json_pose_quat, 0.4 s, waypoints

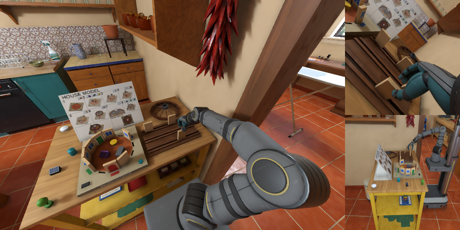R 408 -131 112, 2 0 -100, 100 4 2, 28, tips 12 19 105, 18 60 105, 4 60 105. Base. Camera 15 122 614, 68 -33 -65, -43 -90 0
{"arm": {"position": [0.408, -0.131, 0.112], "rotation": [0.010, 0.693, 0.721, 0.007], "gripper": 0.028, "thumb": [0.012, 0.019, 0.105], "index": [0.018, 0.060, 0.105], "middle": [0.004, 0.060, 0.105]}, "base": [0.000, 0.000, 0.000]}

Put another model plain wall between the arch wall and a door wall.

{"arm": {"position": [0.407, -0.130, 0.075], "rotation": [0.009, 0.693, 0.721, 0.011], "thumb": [0.013, 0.019, 0.104]}}
